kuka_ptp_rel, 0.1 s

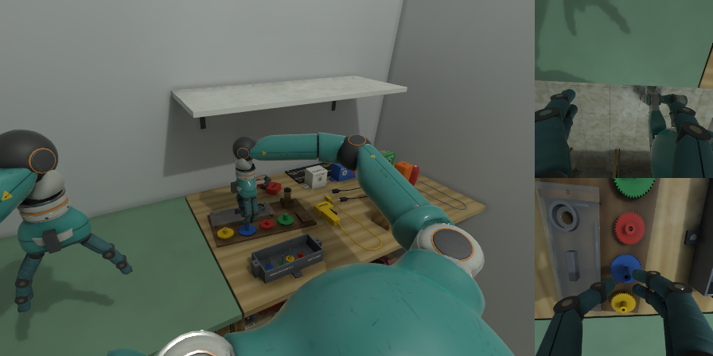R joints 135 45 -92 74 -72 84 56, 601 -54 67, 0 1 -100, -100 0 0, 22, tips 0 -20 146, 12 19 147, -12 19 147. L joints 155 112 -86 121 -60 112 -44, 360 362 221, 0 0 -100, 0 -100 0, 126, tips 0 75 145, 12 -74 147, -12 -74 147. Torso joints 292. Base. Camera -94 239 617, 78 -41 -48, -46 -89 2

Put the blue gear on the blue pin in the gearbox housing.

R: PTP_REL {A1 -0.61, A2 -0.19, A3 -0.26, A4 0.10, A5 -0.42, A6 -0.50, A7 0.10}
